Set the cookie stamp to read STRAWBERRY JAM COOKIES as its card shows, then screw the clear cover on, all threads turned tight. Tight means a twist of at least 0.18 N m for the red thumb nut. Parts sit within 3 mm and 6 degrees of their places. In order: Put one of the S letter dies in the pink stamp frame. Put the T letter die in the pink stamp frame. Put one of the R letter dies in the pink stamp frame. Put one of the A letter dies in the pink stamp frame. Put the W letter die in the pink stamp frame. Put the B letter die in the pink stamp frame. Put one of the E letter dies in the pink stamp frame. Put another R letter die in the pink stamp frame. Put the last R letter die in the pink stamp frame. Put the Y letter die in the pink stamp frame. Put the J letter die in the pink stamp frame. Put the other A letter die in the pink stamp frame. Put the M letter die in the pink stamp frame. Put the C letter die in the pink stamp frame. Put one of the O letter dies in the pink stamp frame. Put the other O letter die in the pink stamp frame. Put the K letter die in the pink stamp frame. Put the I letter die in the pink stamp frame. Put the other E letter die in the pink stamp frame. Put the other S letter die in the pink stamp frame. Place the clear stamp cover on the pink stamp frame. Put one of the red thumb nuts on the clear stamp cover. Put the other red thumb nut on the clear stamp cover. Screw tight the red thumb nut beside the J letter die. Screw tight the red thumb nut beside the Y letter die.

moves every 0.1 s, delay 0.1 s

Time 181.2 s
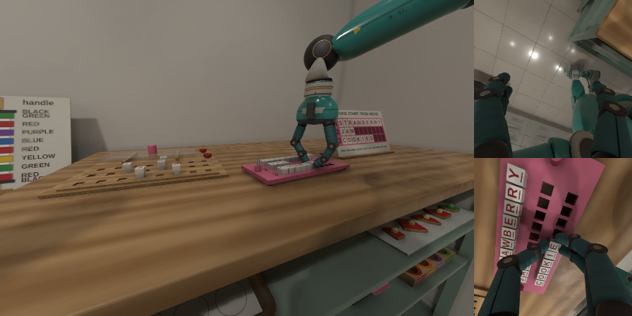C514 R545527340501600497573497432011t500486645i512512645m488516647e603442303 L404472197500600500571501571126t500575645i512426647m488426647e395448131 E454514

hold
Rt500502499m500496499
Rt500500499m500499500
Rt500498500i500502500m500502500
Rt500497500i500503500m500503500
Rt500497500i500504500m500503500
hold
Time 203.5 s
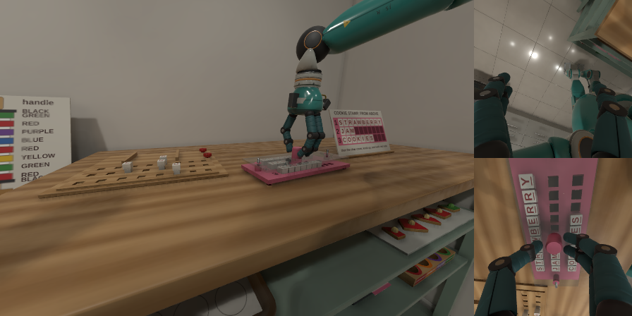C514 R538521346494600501543503410032t500475645i512524646m488524647e601443306 L404471197500600500571501571126t500575645i512426647m488426647e395448131 E454514

R491481506t500498500i500502500m500502499e498505506
R477482515500501500500
R464487523500502500500m500501500
R457493528500505499500
R455498530500508499500
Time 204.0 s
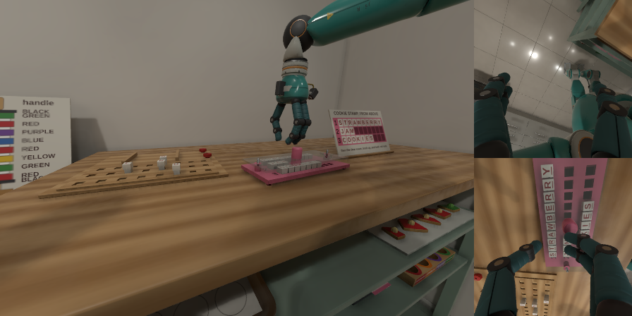C514 R529514352494600501542504409035t500474645i512526646m488526646e596446314 L404471197500600500571501571126t500575645i512426647m488426647e395448131 E454514

R455500530500508499500
R455500530500507499500
R454500530500506499500e451510527
R455500529501505500500
R455499529501505500500
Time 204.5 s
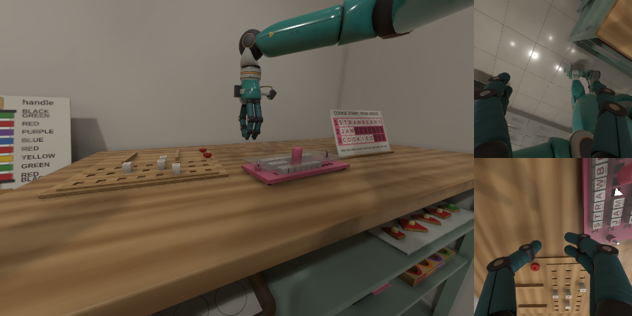C514 R507513367497600501530502405035t500473645i512526646m488526647e571452333 L404471197500600500571501571126t500575645i512426647m488426647e395448131 E454514

R455500529501506499500
R455500530501506499500
R457501529500506499500
R461501526500506500500
R467503523501506500500
